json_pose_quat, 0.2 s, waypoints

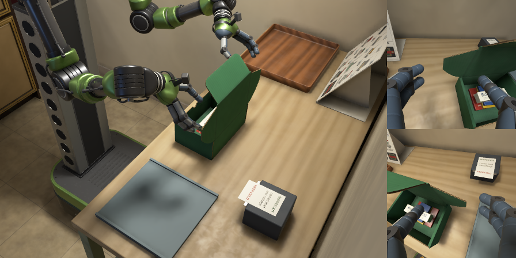R 639 -165 1097, 61 36 -71, 42 -90 -9, 92, tips 0 -55 145, 12 54 147, -12 54 147. L 612 181 1081, 82 -26 -52, -26 -96 7, 90, tips 0 54 146, 12 -53 147, -12 -53 147. Base. Camera 1058 -853 1830, -37 60 -70, 84 55 3
{"right": {"position": [0.639, -0.165, 1.097], "rotation": [0.123, -0.906, -0.183, -0.361], "gripper": 0.092, "thumb": [0.000, -0.055, 0.145], "index": [0.012, 0.054, 0.147], "middle": [-0.012, 0.054, 0.147]}, "left": {"position": [0.612, 0.181, 1.081], "rotation": [0.096, 0.865, -0.096, 0.482], "gripper": 0.090, "thumb": [0.000, 0.054, 0.146], "index": [0.012, -0.053, 0.147], "middle": [-0.012, -0.053, 0.147]}, "base": [0.000, 0.000, 0.000]}

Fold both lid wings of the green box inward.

{"right": {"position": [0.640, -0.164, 1.095], "rotation": [0.124, -0.905, -0.186, -0.362], "middle": [-0.012, 0.053, 0.147]}, "left": {"position": [0.631, 0.176, 1.089], "rotation": [0.119, 0.888, -0.165, 0.412], "gripper": 0.092, "thumb": [0.000, 0.055, 0.146], "index": [0.012, -0.054, 0.146], "middle": [-0.012, -0.054, 0.146]}}
